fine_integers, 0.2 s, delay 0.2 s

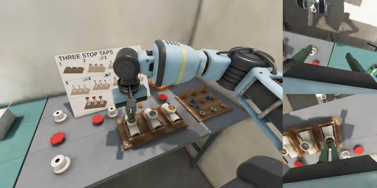R 508 -106 909, 0 0 -100, -1 100 0, 10. L 349 260 995, 0 0 -100, 0 100 0, 110. Base. Camera 218 -32 1245, 73 -29 -62, -37 -93 0
50805,-10629,90881,-114,31377,42,962,34886,26045,99505,4,-31401,0,11000,0,0,0

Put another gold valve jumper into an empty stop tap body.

50456,-10568,89854,-128,31415,-38,0,34881,26019,99530,-1,-31417,3,11000,17,-17,2
